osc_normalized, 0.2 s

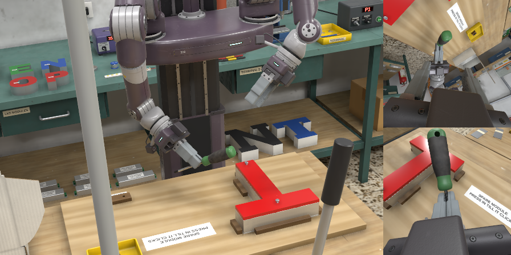R 394 -146 1012, 67 50 -56, 69 -69 22, 5. L 438 10 1190, 0 -67 -74, 67 -55 49, 59. Base. Camera 1752 -547 1854, -85 25 -46, 30 95 -5

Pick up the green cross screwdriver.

[0.100, 0.110, 0.162, 0.095, -0.361, 0.195, 1.00, 0.001, -0.019, -0.021, 0.000, 0.000, 0.000, -0.25, 0.000, 0.000, 0.000]
